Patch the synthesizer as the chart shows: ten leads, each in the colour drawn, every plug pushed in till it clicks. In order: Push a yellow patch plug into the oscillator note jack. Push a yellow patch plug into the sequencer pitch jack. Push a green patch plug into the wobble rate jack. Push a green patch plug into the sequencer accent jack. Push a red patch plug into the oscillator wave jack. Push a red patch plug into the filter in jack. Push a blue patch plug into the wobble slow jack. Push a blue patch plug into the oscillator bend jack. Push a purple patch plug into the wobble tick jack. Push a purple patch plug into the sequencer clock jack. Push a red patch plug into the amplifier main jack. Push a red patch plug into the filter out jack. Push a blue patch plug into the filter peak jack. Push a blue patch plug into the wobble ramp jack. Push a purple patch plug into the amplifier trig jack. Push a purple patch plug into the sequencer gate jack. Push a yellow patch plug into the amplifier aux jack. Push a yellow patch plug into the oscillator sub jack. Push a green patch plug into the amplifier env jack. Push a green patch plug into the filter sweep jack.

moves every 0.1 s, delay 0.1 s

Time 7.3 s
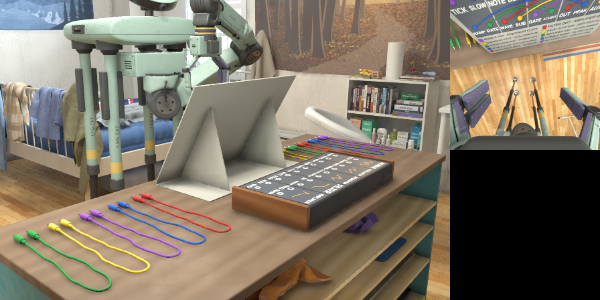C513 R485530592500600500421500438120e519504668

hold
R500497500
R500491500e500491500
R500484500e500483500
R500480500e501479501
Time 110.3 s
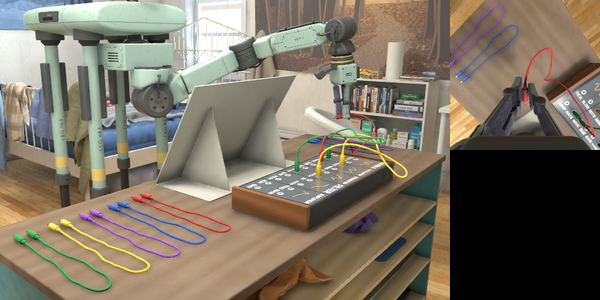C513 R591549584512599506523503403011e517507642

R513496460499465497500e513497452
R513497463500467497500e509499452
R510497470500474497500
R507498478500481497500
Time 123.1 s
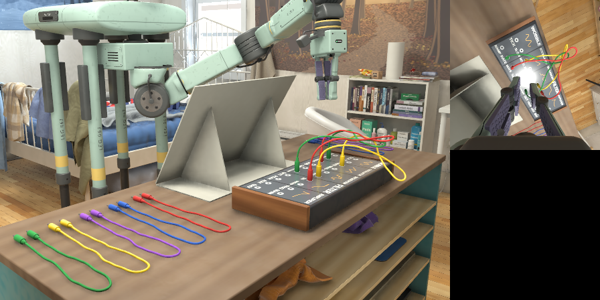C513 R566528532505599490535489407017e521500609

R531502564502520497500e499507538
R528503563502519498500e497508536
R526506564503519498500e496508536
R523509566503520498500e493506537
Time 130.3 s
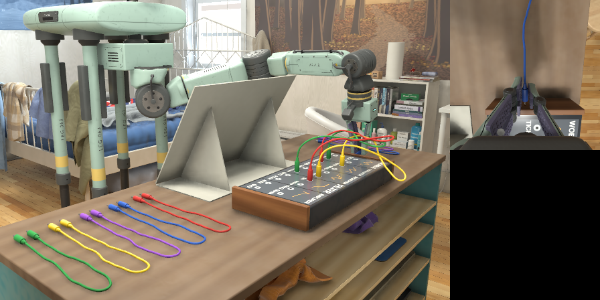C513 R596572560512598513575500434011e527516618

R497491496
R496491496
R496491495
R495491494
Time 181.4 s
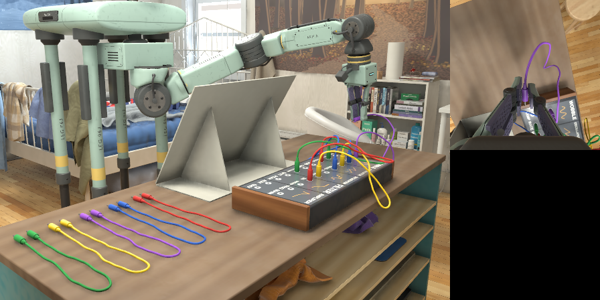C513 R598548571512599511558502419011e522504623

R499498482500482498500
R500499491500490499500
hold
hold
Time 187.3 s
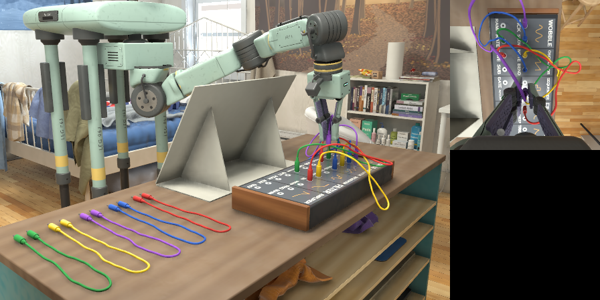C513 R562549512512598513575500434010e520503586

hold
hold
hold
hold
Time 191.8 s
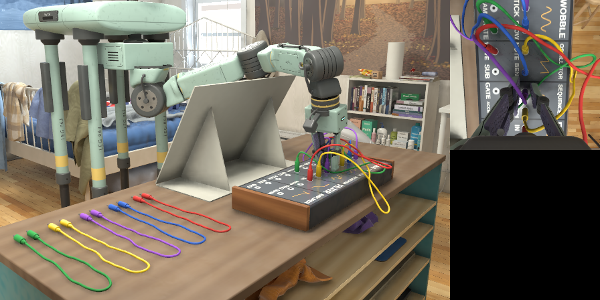C513 R562568512514597518575501434024e523510586

hold
hold
hold
R501499501
R504491504
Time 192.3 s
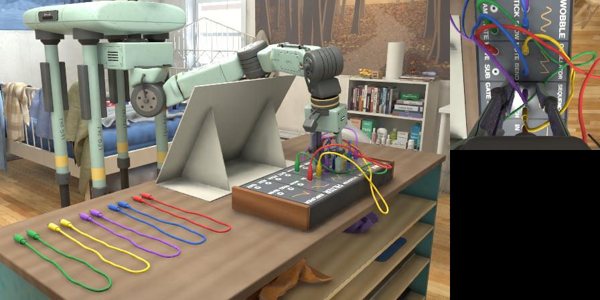C513 R562568512514597518575501434041e523510586

R506480507
R505464505
R502452502e490480493
R499446498e487478487
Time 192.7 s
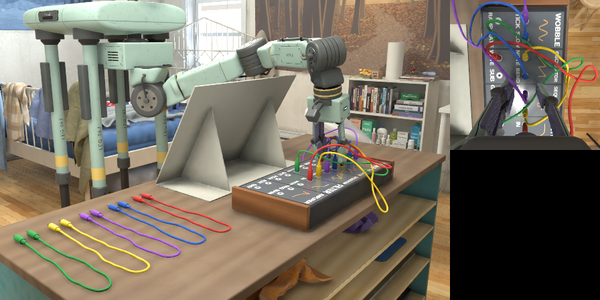C513 R564560514514597518575501434042e522507587

R498448498e486480485
R499457498e488485486
R499470499
R500485499
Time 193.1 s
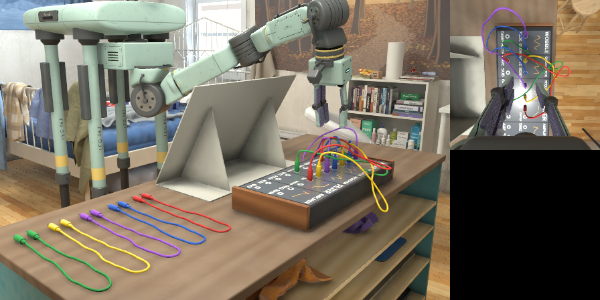C513 R564540513514597518575501434041e516499582

R500496500
hold
hold
R500500500
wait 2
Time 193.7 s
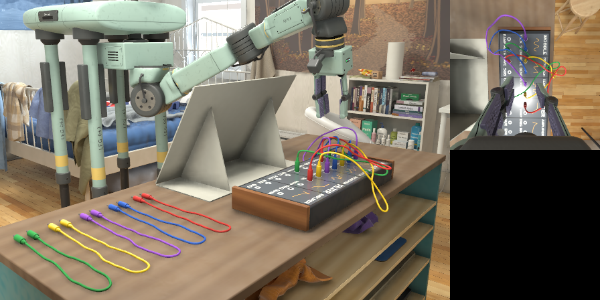C513 R563536513514597518575501434041e515498580

R499499498500501500500
R497496492499503499500
R494492483498506498500
R491487474497509496500e496502487
R487482467496513495500e495504483
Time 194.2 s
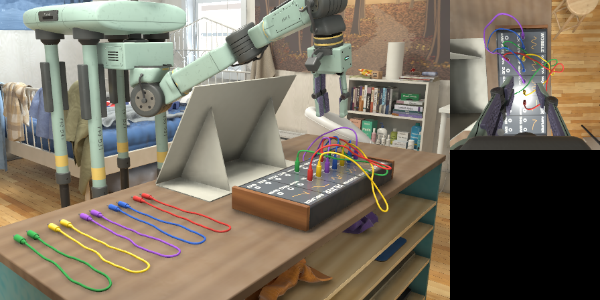C513 R562534510516597516573500431041e514498579

R482478460495515495500e492505480
R478474455493517494500e491504477
R474470451492518493500e488503475
R471468450492520493500e486504473
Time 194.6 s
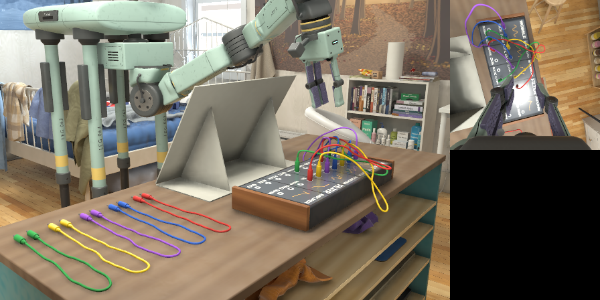C513 R555525494525597505557490418041e511500570

R466466448491521493500e484505470
R465466451491520493500e482505471
R462466452491520493500e479506469
R461469455491519494500e478507469
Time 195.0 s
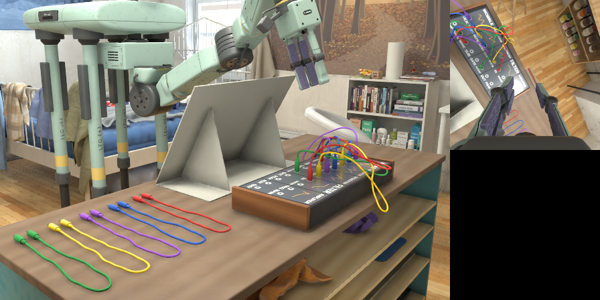C513 R542512474532594486531475408041e504501558

R461474458492518496500e475508470
R462480461493518497500e473508470
R463487465495517498500e472509472
R463494468497516499500e471510474
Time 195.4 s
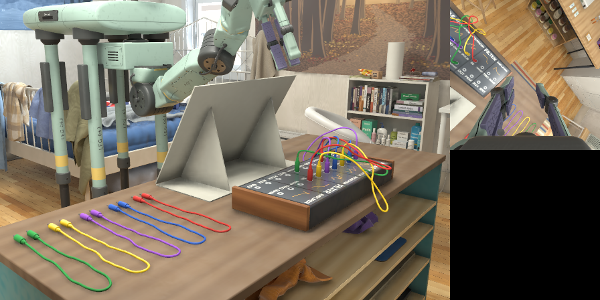C513 R527501457531589467505464407041e494503546

R464501471498514500500e472510476
R464509473500514500500e472511478
R465515476502513500500e472511480
R466520478503513501500e473510481
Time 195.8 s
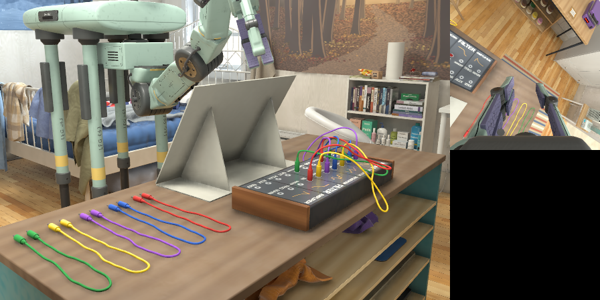C513 R512501445523588459484462409041e482507536

R466523480504512501500e473509483
R467525483505511501500e474509486
R468524486505510501500e476508488
R471523489505509501500e480507491
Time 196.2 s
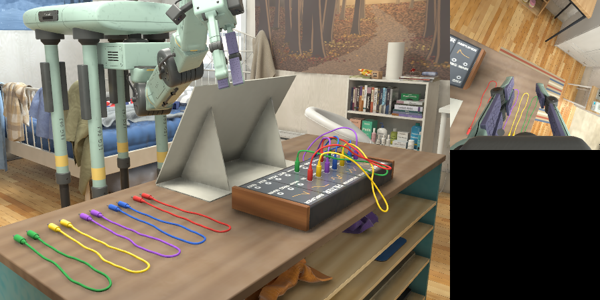C513 R498510437514591461469467411041e470511529

R476520491505508500500e482506494
R480517493504507500500e486505495
R484512495503505500500e490503497
R491508498502503500500e494503498
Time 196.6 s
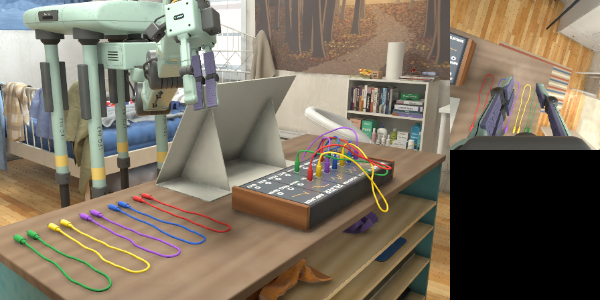C513 R487518433509593465459472413042e463513526

R496503499
hold
hold
hold
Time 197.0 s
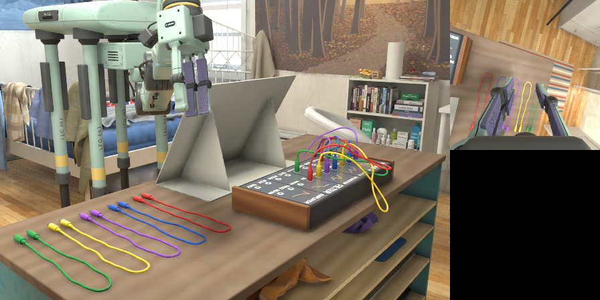C513 R485520432508594467457474414041e461514525

R500499500
R498496499499501500500
R493488497496503498500
R486478494493504496500e489501496
R481468493491506495500e482498497
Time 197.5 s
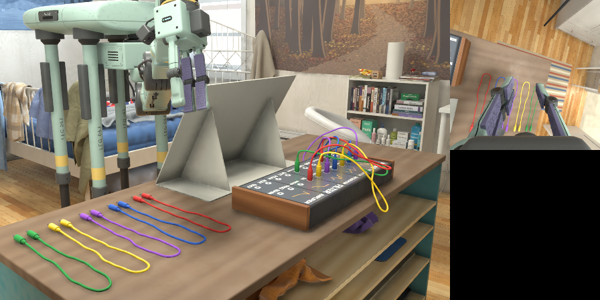C513 R483517432509593463454471416041e461514525

R477458493488507494500e477495497
R477451496486507494500e474497498
R477448500484506494500e469498496
R481445505483505494500e464497497
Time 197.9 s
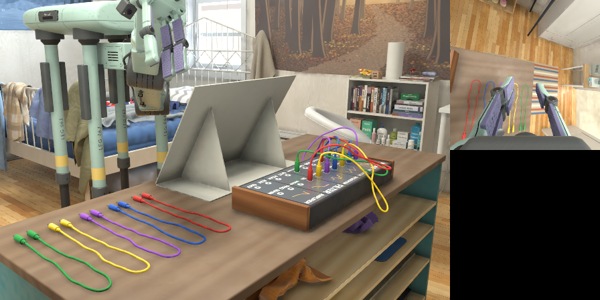C513 R474500429512584447444461427042e452513524

R487451511484503495500e461498499
R495459517486501496500e458497501
R503474523490499498500e456499504
R510492527494497500500e454498506
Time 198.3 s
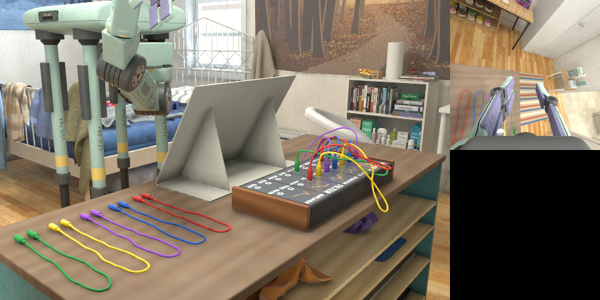C513 R470481435514570430438450439041e437512523

R514515530499496502500e452498508
R515538531505495503500e452499511
R512560533511496504500e453499514
R506578537517497505500e455499516
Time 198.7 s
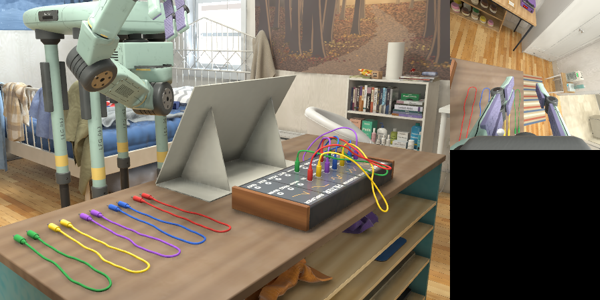C513 R475490447514570430443448436041e418511526

R497588541522499505500e458499518
R488594546526502504500e461499519
R480593549527504503500e464500520
R476586552528506503500e469500519
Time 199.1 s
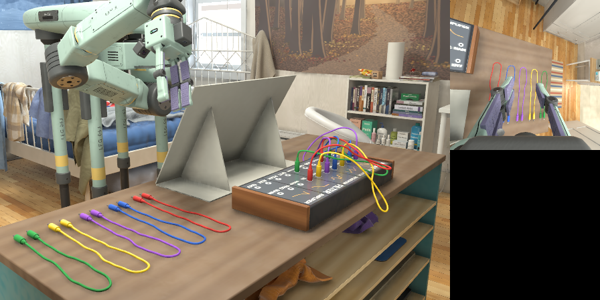C513 R473526464508588453445465424041e400511534

R474577554527507503500e473500518
R475565553525508503500e477501516
R478551546521508502500e482501514
R482538538517507501500e486501511
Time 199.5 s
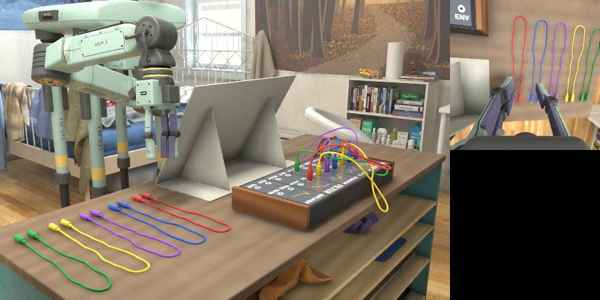C513 R463556485501599485438489422041e388511542

R488525527512505501500e491499508
R494512515507503501500
R498504505
hold
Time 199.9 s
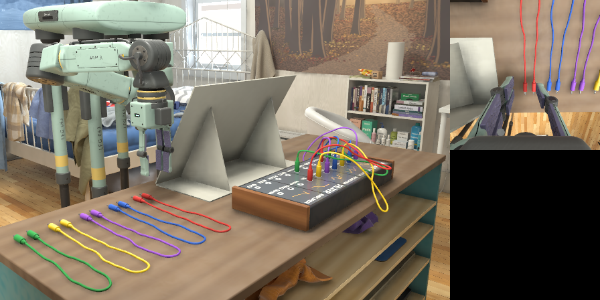C513 R459565495500600499433499426041e384511545

hold
R500500500
R500502500500499500476
R500509500501499499500
R500513500
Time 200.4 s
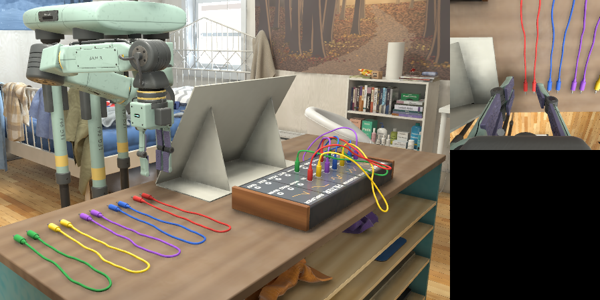C513 R459565495500600500433500425041e384511545

R499510500
hold
hold
hold
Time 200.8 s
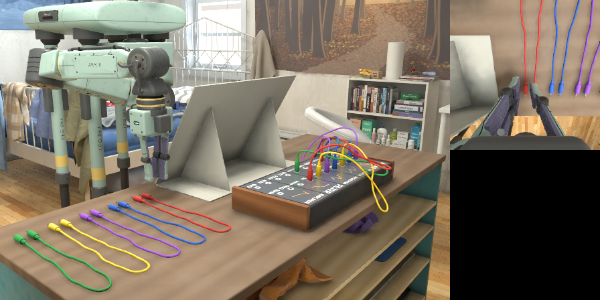C513 R459569495500600501434501425017e383514545

hold
R498506502
R495514505
R492521507499500501500e491506506
R493522507e491506506
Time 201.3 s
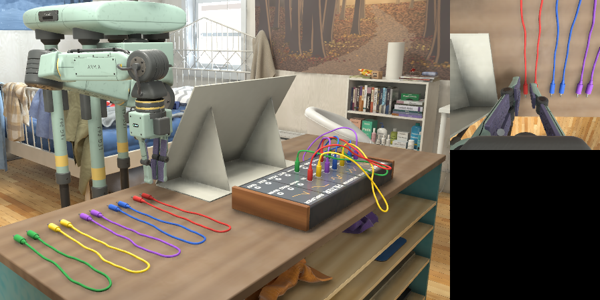C513 R458571496500600501434501425018e382515545

R495522505e494507503
R497520502e496509500
R499514500e498507499
R500508500500500500492e500503499
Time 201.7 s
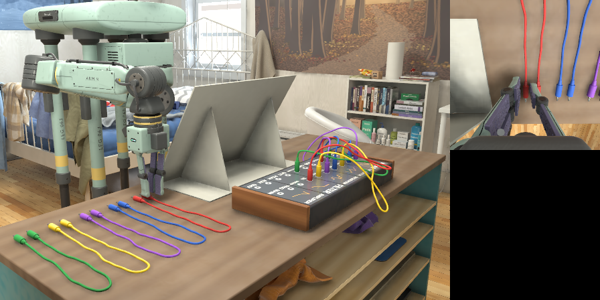C513 R455580498500600500434500425017e379518547

R500504500
hold
hold
hold
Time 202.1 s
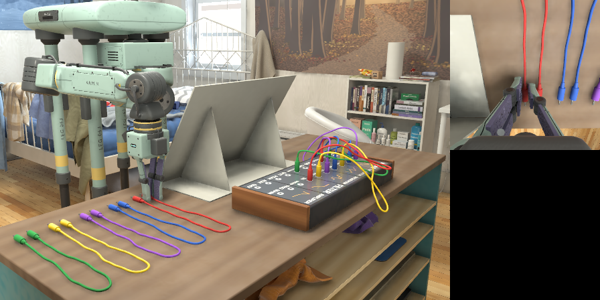C513 R455582498500600500434500425011e379519546

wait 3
R500498500
R500489500
R500477500500502500500
R500460500499509499500e502481506
R501448498498518498500e504472509
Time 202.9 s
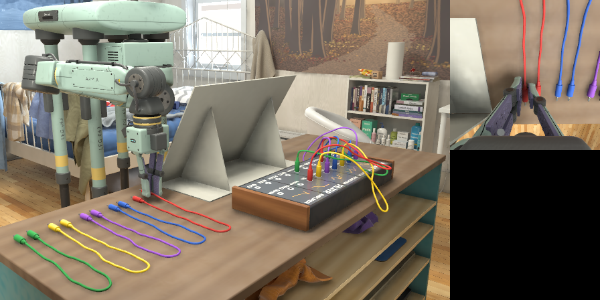C513 R455578498500600500433500426011e380517547

R506442490497527498500e510478501
R513445480497533498500e519482491
R525460465497537498500e533487478
R535474453496538499500e545494468
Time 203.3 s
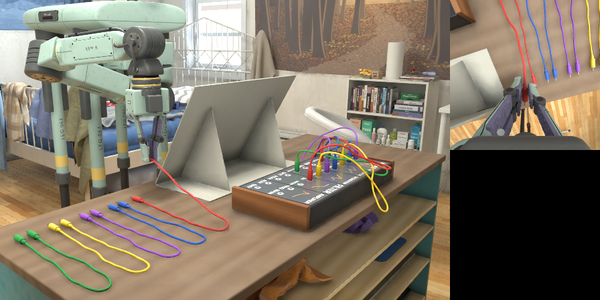C513 R458556494502600496412499452011e383508547

R544487450496538500500e555496465
R551492452495539500500e563491468
R557496461495539501500e567490474
R562499468494538501500e572493478
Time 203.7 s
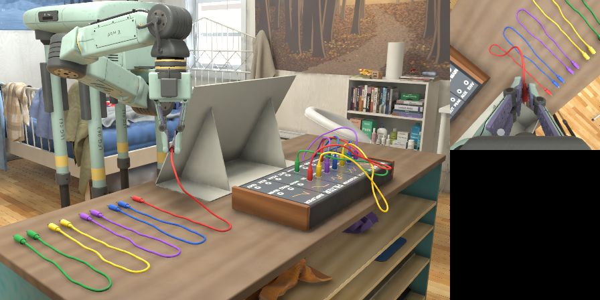C513 R474548475499600491400499505011e405505534

R562501472494536501500e574498482
R558501476495533501500e573502488
R544501482496525501500
R532502487496518501500
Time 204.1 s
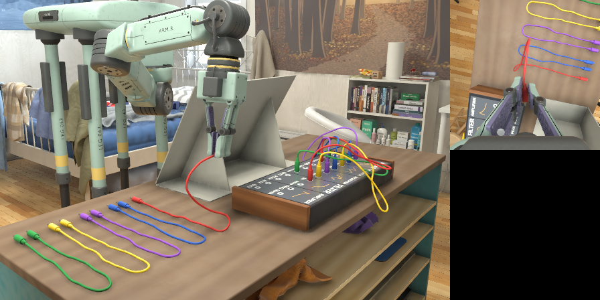C513 R498547463491599488415499553011e435503527

R516502493497509501500
hold
hold
hold
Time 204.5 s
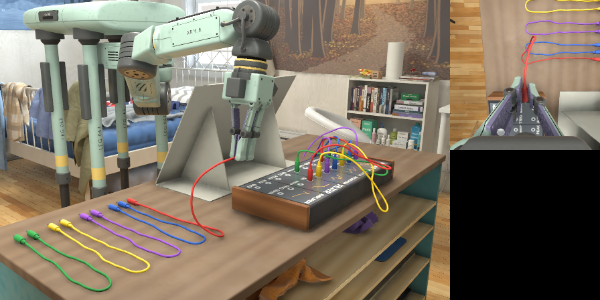C513 R506547460488598487425499566011e447505526

R502502500
R504508500e501498501
R508519501499499500500e502496502
R510532502e502495503
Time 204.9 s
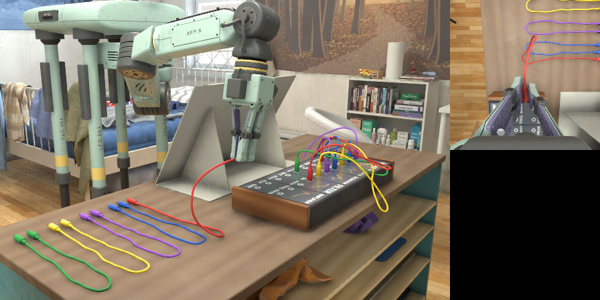C513 R507549460488598487425500566011e447505526

R509541503499499500500e502495502
R504544503e500494502
R500539503500501500500e501493503
R497529503e501495502
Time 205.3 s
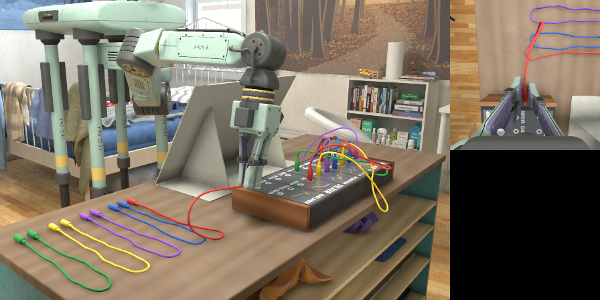C513 R510564461488598485424500565011e448503527

R498514502e500497501
R499504501e499498501
hold
hold
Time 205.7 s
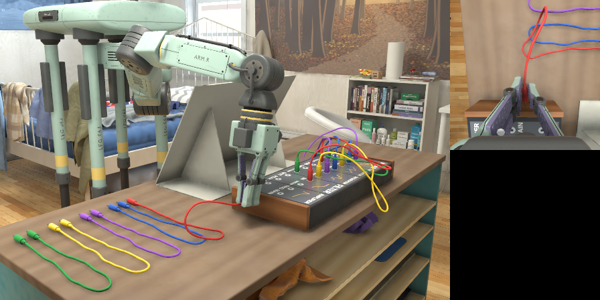C513 R510572462487598486425500566011e448501528

hold
R502500502
R504499504501501500500e499505498
R504497504e498506497
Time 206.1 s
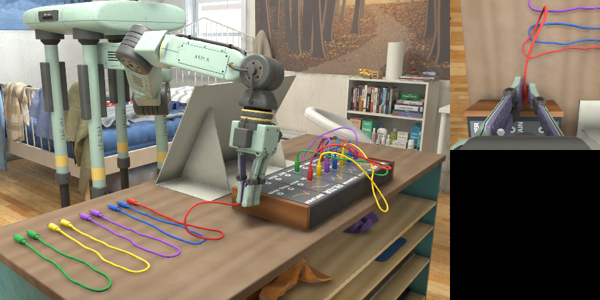C513 R510572462488598486425500566011e448501528

R503495503501500499500e497504498
R504492503e498502499
R504491504e499503499
R505491505e499503499
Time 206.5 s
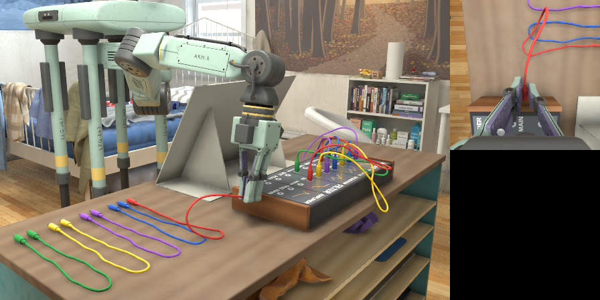C513 R511569463488598486425500566011e447503527

R505492506e499502499
R506492507501500499500e500502498
R506494507e500503498
R506496507e501504498
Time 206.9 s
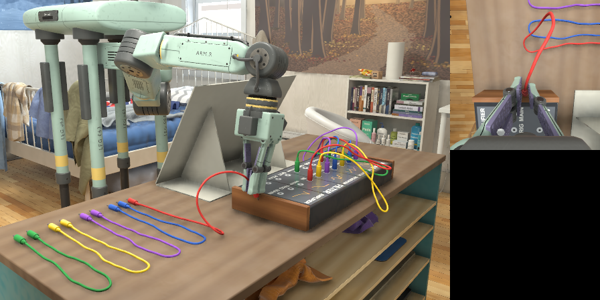C513 R513566465489599487425500566011e447504527

R506498507e500504498
R504499505
hold
hold
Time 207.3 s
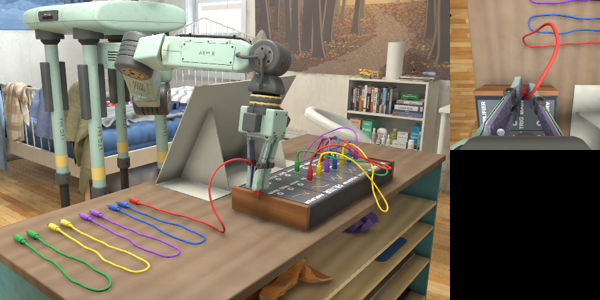C513 R515565468489599487425500566011e447505526

R501500500500500500494
R501500500500500500494
R500500500501500500494e500505498
Re499505498
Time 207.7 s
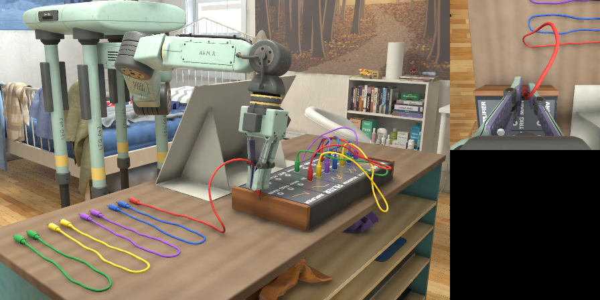C513 R515565468489599487425500566011e447505526

R500498500
R500488500e500500500
R500476500e502497502
R500460499e506489506
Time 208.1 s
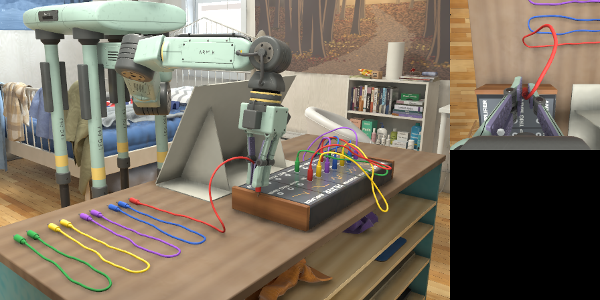C513 R515562468489599488425500566010e447506525

R502449500e513483509
R513448505e524483511
R524457509
R530475511
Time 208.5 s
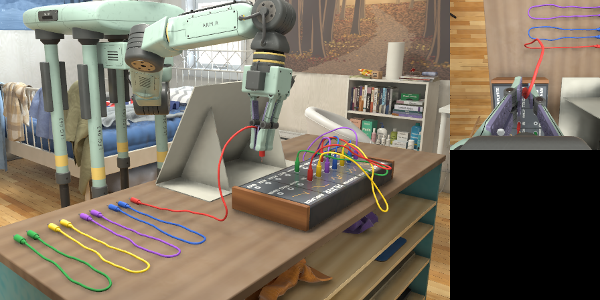C513 R518543469490599488425500566010e452501528

R527490509
R515499505
R505500502
R500500500499500500500
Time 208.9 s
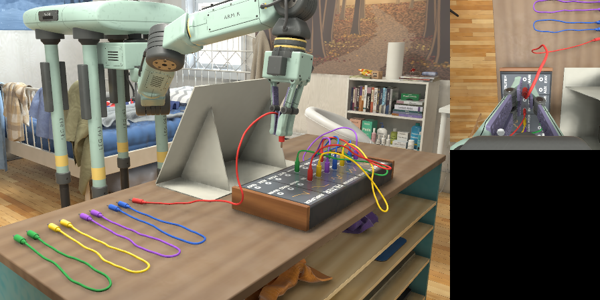C513 R527538472489599488425499566010e463500531

hold
hold
hold
R500501500
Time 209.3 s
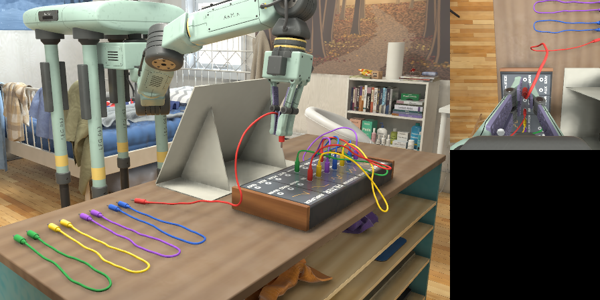C513 R527538472489599487425500566010e463500531

R501509499e499499500
R503526498499499500500e495500499
R503544499e490502497
R500554501500500500500e488503495
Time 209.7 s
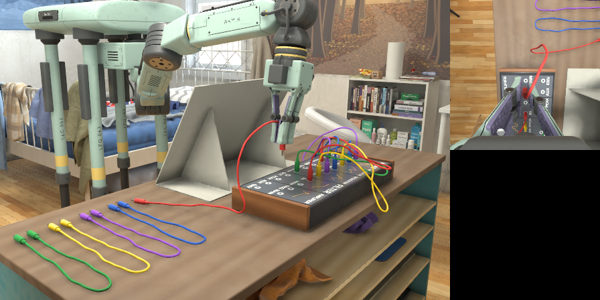C513 R528545471489598486425500566010e462500531

R497544502e490502496
R497523502e494500498
R499506501
hold
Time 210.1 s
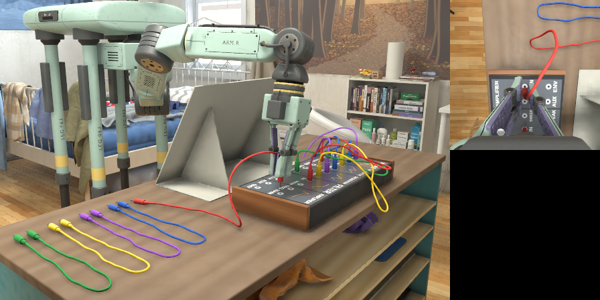C513 R527559472488598487425500566010e459501530

hold
R500503500
R500505500501500500500e500506497
Re500506497
